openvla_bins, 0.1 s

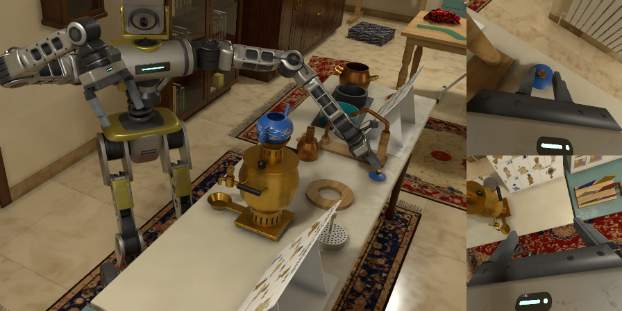R -270 -104 1247, 38 89 25, -52 43 -74, 110. L 533 29 1900, 67 69 30, -15 51 -85, 34. Base. Camera 1056, 5 -85 -52

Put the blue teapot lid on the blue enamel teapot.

128 128 128 128 128 128 255 130 134 131 128 128 128 78 128 128 128
